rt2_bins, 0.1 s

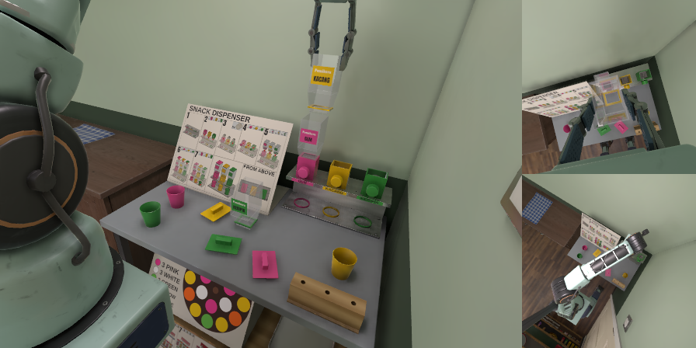R 640 -117 465, 29 1 -96, 0 -100 -1, 57. Base. Camera -32 -270 506, 80 37 -48, 45 -89 5

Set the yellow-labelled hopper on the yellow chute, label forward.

0 136 113 118 128 127 128 167 128 128 128
